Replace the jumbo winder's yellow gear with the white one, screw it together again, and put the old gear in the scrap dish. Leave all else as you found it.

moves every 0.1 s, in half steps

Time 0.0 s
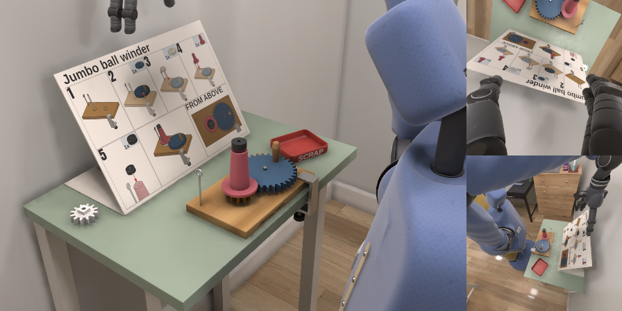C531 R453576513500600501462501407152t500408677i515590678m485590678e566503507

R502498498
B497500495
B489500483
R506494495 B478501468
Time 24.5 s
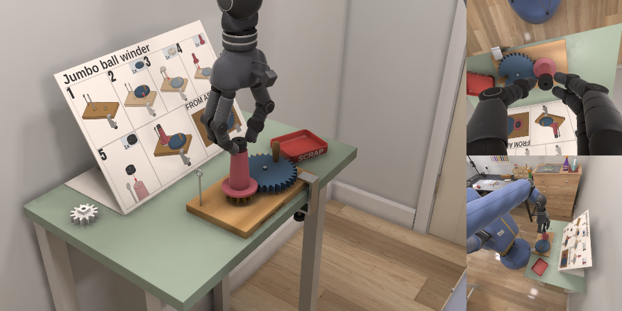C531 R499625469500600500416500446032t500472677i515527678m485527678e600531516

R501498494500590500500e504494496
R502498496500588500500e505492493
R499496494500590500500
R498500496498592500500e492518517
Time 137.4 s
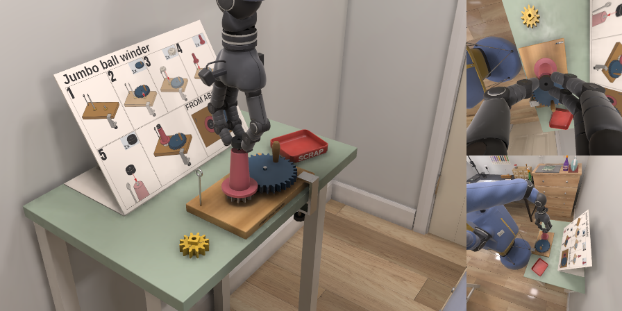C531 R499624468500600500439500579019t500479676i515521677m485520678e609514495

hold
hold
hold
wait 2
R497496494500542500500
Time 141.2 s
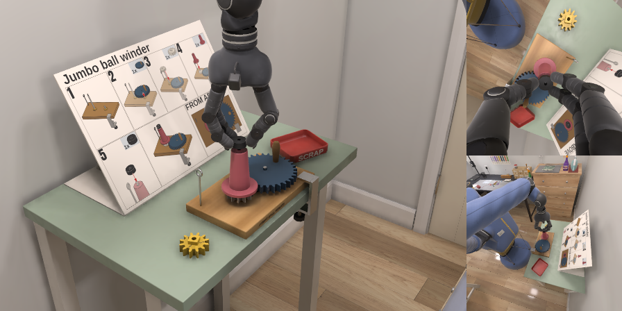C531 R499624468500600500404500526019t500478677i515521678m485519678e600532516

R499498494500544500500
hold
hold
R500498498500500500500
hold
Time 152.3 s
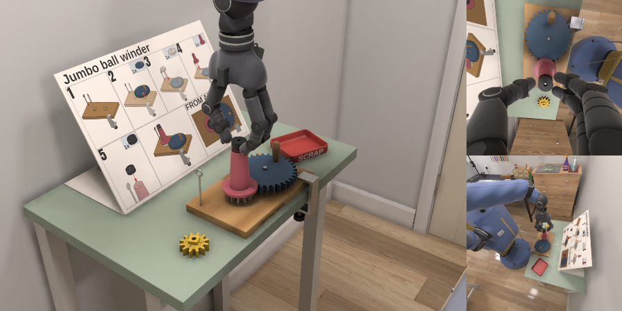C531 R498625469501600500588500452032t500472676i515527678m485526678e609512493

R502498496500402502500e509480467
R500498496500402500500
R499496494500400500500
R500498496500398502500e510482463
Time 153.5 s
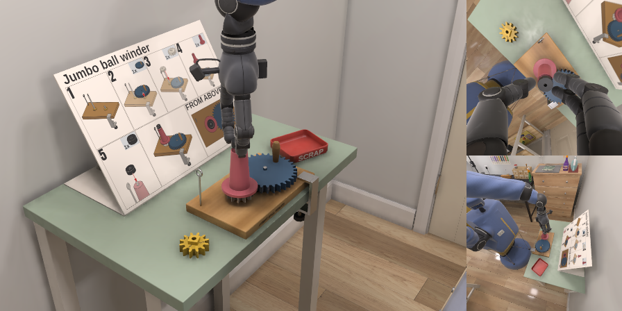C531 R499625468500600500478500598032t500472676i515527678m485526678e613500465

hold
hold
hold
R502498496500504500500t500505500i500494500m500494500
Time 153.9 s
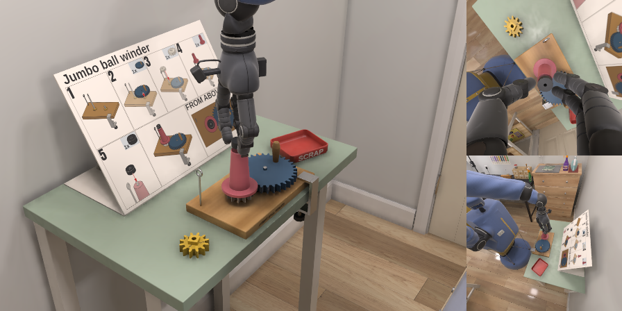C531 R498625468500600500471500596032t500472676i515527678m485526678e613499465

R502498496500506500500e498508522
R500498498500506500500t500505500i500494500m500494500e497512532
R498498500500512500500t500505500i500498500m500494500e496514539
R498498498500546500500t500501500m500499499e493518551
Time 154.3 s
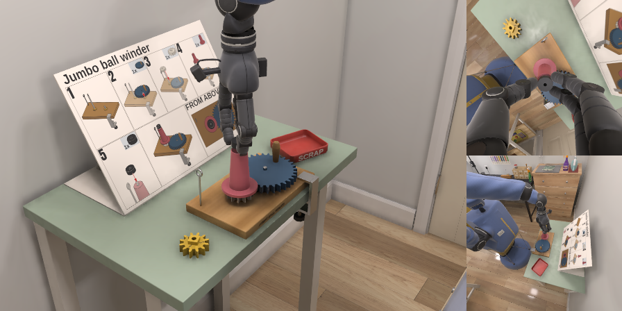C531 R498625468500600500477500597022t500477677i515521679m485521679e613501470

R500498496500584500500t500504499i500497499m500497499
R498500498500600500500t500507497i500494498m500494498
R498500498500602498500t500510496i500492497m500492497
R498498498500600498500
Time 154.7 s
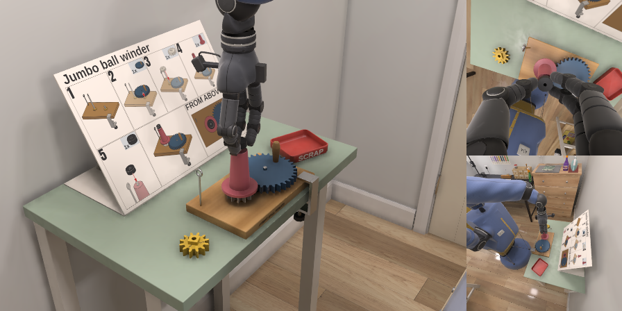C531 R498625468500600499545501589019t500478676i515520678m485520678e612506482

R498498498502600498500t500510497i500493498m500492498e489520535
R498498498502600500500
R498498500500598500500m500493498
R500498500500598500500e488520535
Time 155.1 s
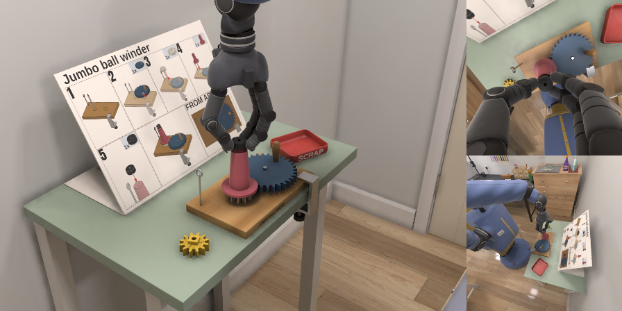C531 R498625468500600500594500534019t500478677i515520678m485519678e610511491

R500498500500600498500
R500498500500600498500
R500498502500600498500e487522531
R500498500502600498500
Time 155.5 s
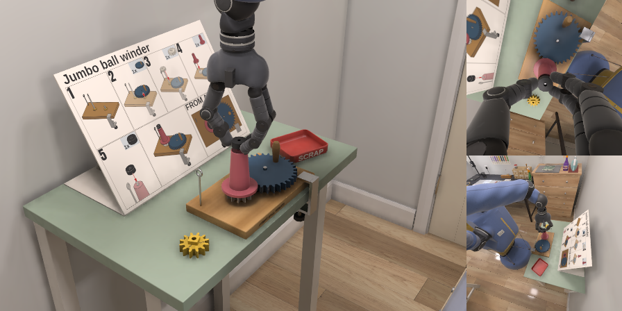C531 R498625469500600499592500460019t500478677i515520678m485520678e608515498

R502498500502600498500
R502498500500600500500e491524529
R502498500500600500500
R502498500500598498500
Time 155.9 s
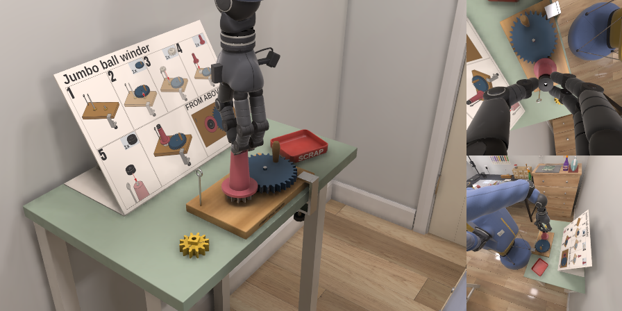C531 R498625469500600500539500408019t500479677i515520678m485520678e606520505

R502500498500598498500e486520525
R502498498500598500500
R502498498502596500500
R502498498500594498500e488520517
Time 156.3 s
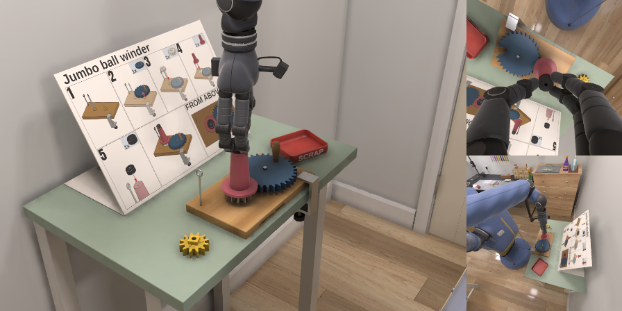C531 R499625469499600500467500406019t500479676i515521678m485520678e604525510

R502498496500594498500
R502498496500596500500e488520519
R500498496500596500500
R500498496500594498500e488520517
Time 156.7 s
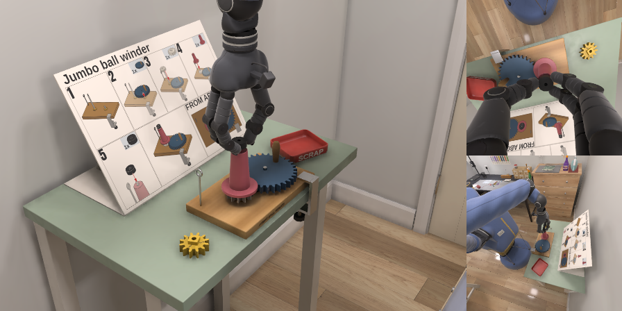C531 R499625469500600500413500451019t500479676i515521678m485520678e601529514

R500498496500594498500
R500498496500594500500e489518515
R498498496500592500500
R498498496500588500500e495508507
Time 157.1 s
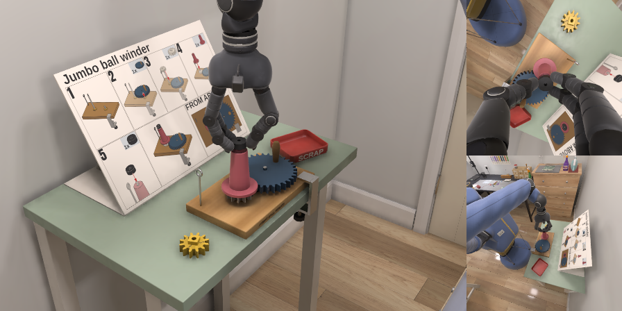C531 R499625468500600500402500520019t500479677i515520678m485519678e599533518

R498498496500558500500e502496496
R500498498500522500500
hold
hold
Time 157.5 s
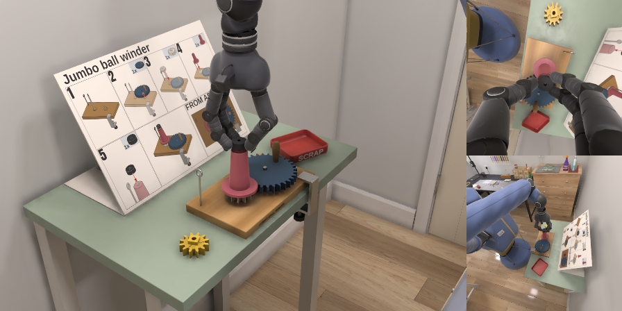C531 R499625468500600500411500545019t500478677i515520678m485519678e599533517

R500498498500500500500
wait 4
R500498498502496500500t500505498i500497499m500497499e503494494
R500498498502492500500t500499500i500501500m500501500e507484485
R500498498500490500500t500498500i500502500m500502500e510480483
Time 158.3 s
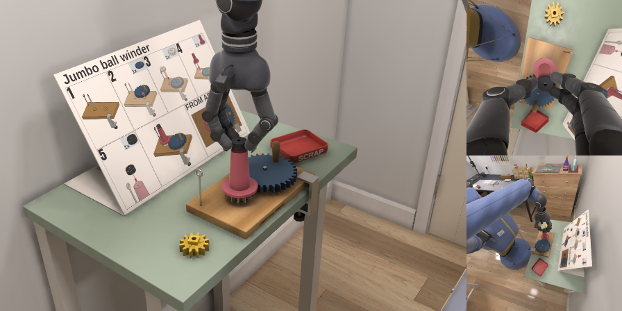C531 R499625468500600500410500543020t500477677i515520678m485519678e600531515

R500498498500480500500t500497500i500503500m500503500e511482485
R500498498500450500500t500497500i500504500m500504500
R500498498500422502500t500495500i500505500m500506500e511484485
R500498498500408502500t500497500
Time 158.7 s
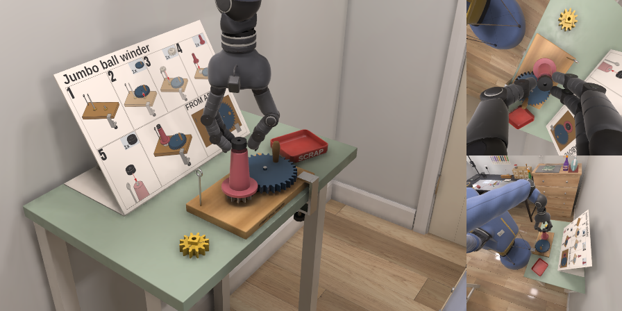C531 R499625469500600500400500509028t500473677i515524678m485523678e602527512

R502496498500406500500e512480481
R500498498502404500500
R498498498502402502500e510482479
R498498498500404502500
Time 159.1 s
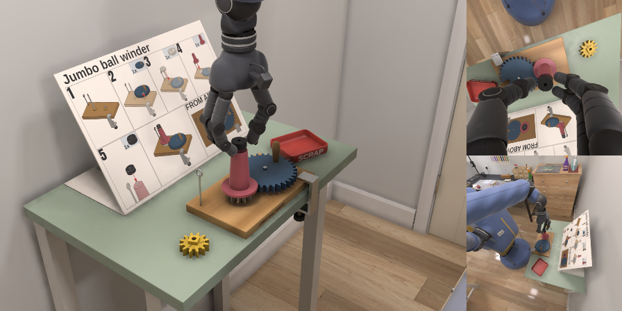C531 R499625469500600500420500440033t500472677i515527678m485527678e605522507

R500498498500410500500
R500498498500414500500
R500498498500412500500
R500498498500406500500
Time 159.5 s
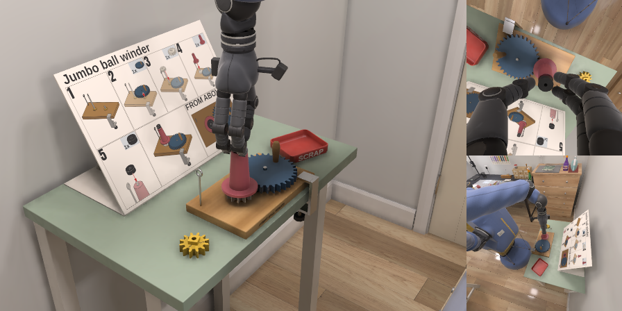C531 R499625469500600500476500403033t500472677i515527678m485527678e606519503

R498496496500402502500e508482475
R498496496500402502500
R500498496502402502500
R500498498502400502500e507478467
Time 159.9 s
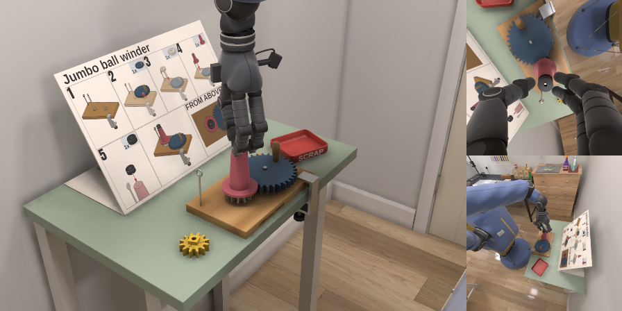C531 R498625469500600500539500408033t500472677i515527678m485527678e608515497

R498498496500400500500
R499496494500402500500e509478465
R500498496500402502500
R500498496500402502500
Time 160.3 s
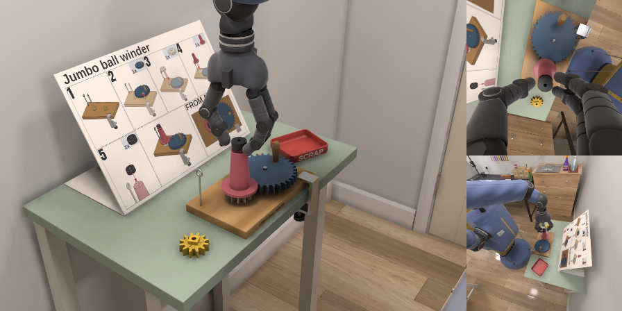C531 R498625469500600500595500469033t500472677i515527678m485527678e610510489

R500498496500402500500e506480463
R500496496500400500500
R502496496500398502500
R502498496500396502500e510482461
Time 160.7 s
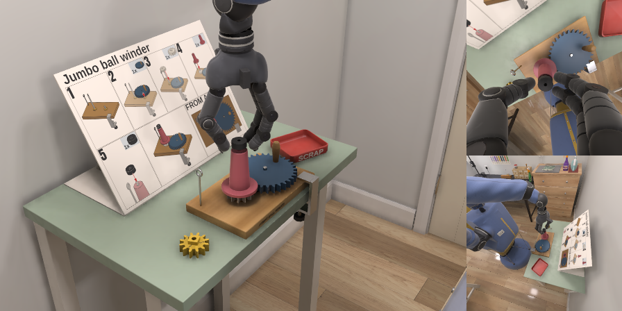C531 R498625468501600500590499543033t500472677i515527678m485527678e611506481

R502498496500396502500
R502498496500396502500e506482455
R502498498500396500500
R502498496500398500500
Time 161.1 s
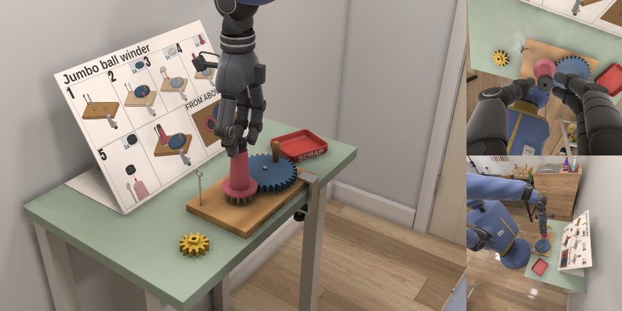C531 R498625468500600500532500595033t500472677i515527678m485527678e613501470

R502498496500398502500
R502498498500410502500e502488460
R502496498500448500500
hold
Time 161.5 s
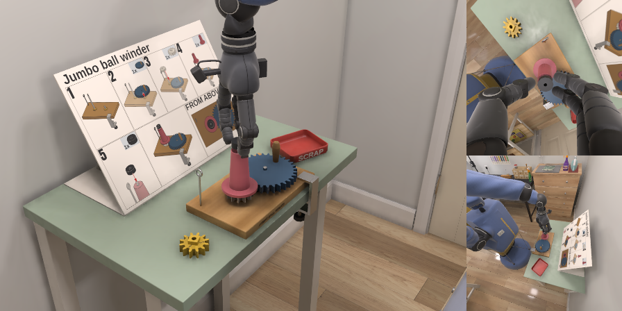C531 R499625468500600500472500596033t500472677i515527678m485527678e613499461

hold
hold
R500498498500504500500t500506500i500494500m500495500e499504514
R500498498500506500500e498508524
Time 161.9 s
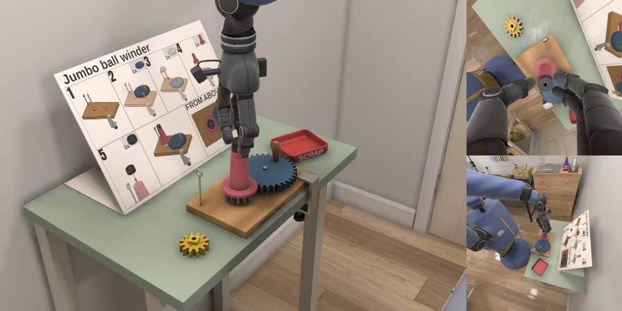C531 R499625468500600500472500596031t500472677i515526678m485526678e613499462

R500498498500506500500t500506500i500494500m500495500e499508528
R500498498500512500500t500506500i500494500m500495500e498510536
R500500496500544500500t500501500i500494500m500495500e492528581
R498500498502580500500t500500499i500499499m500495500e483552628
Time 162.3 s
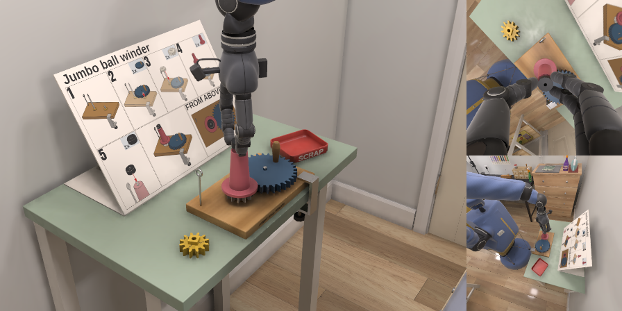C531 R498625468500600500489500599021t500478677i515521679m485521679e613502473

R498500500500598498500t500504498i500496498m500497498e479554613
R500500498500600498500t500510497i500495498m500496498
R499498494502600498500t500515495i500492497m500495497
R498498496502600498500t500513496i500493498
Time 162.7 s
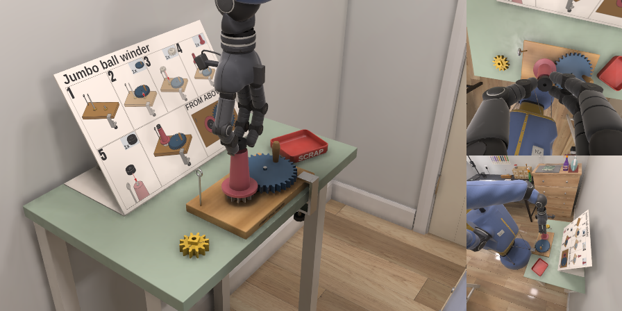C531 R498625468500600500559500581019t500478677i515519678m485520678e610511491

R498498500500600498500m500494498
R500498500500600500500i500492497e489522535
R500498500500600500500m500493498
R500498500500600498500
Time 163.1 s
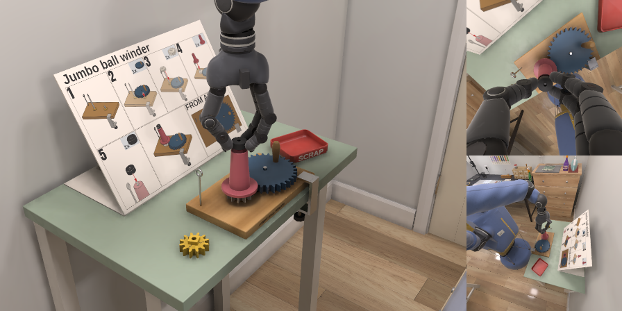C531 R498625468500600500598500518019t500478677i515519678m485520678e608516499

R500498500500600498500e487522527
R500498500502600498500
R502498500502598500500e488520523
R502498500500594500500e495510515
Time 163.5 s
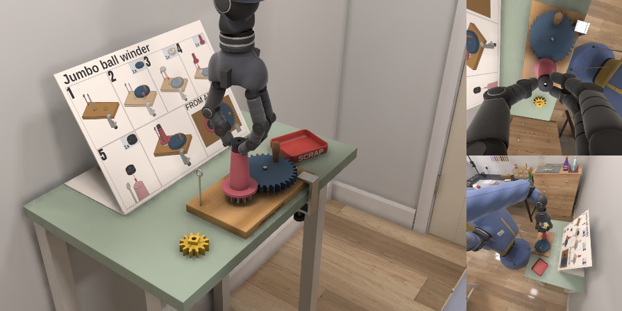C531 R498625469500600500584500446019t500479677i515520678m485520678e605521505

R502498500500588500500
R502498500500586498500e492516517
R502498500500590498500
R502498498500594498500
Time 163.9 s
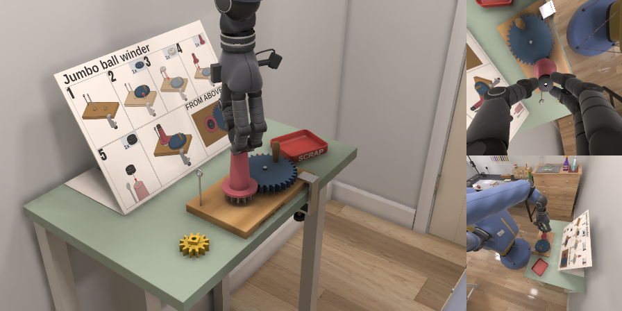C531 R498625469500600500531500405019t500479677i515520678m485521678e604524508

R502498498500594500500e490520521
R502498498500594500500
R502498498500596498500
R502498498500596498500e488518517
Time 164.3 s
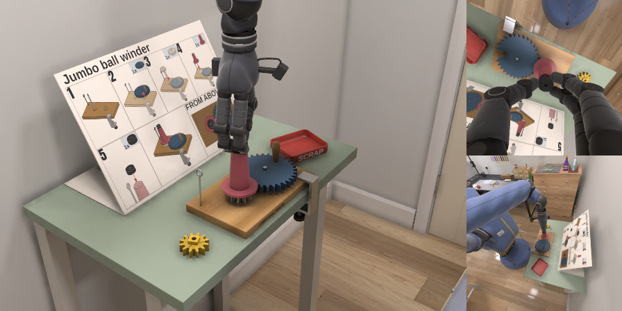C531 R499625469500600500460500408019t500479677i515520678m485521678e602529513

R500498496502596500500
R500498496502596500500
R500498498500594500500e490520517
R500498496500592500500e496506504
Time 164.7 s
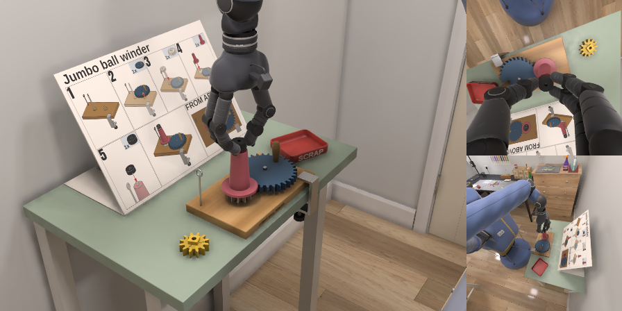C531 R499625469500600500410500457019t500479677i515520678m485520678e600532517

R500498496500590500500e505490491
R500498498500590500500e502494496
R498498498500592500500
R498498498498582500500e491516513
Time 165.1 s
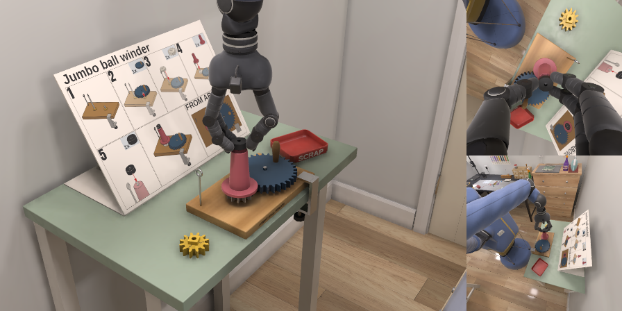C531 R499625468500600500403500525019t500479677i515520678m485520678e599532517

R498498498500546500500
R500498498500514500500
hold
hold
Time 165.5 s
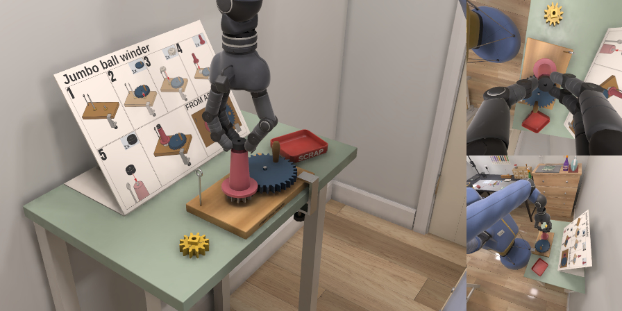C531 R499625468500600500411500545019t500478677i515520678m485519678e599533517

R500498498500500500500
hold
hold
hold
R500498498502496500500t500508498i500493498m500495499e503492494
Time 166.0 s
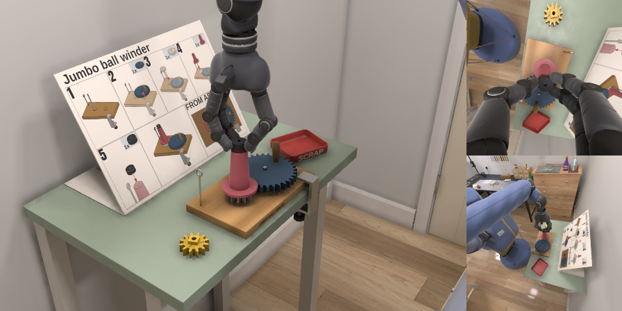C531 R499625468500600499411500545019t500478677i515520678m485520678e599533518

R500498498502492500500t500503499i500498499m500498499e507484485
R500498498502488500500t500499500i500501500m500501500e510482483
R500498500500480500500t500498500i500502500m500502500e513482485
R500498500500450500500t500497500i500503500m500504500
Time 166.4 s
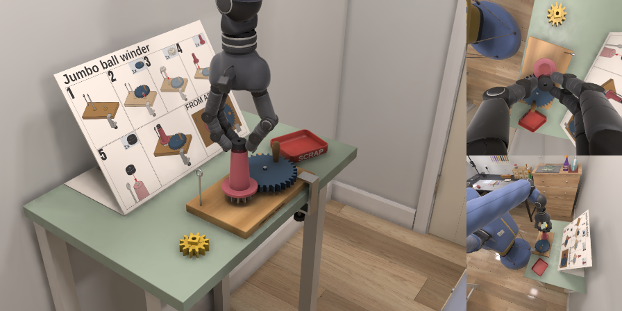C531 R499625468501600500407500537022t500476677i515522678m485521678e601529514

R500496498500418502500t500496500i500504500m500505500e512482483
R500498498500404502500t500495499i500505500
R500496498500402500500t500497499i500503500m500503500e512480481
R500498500500400500500
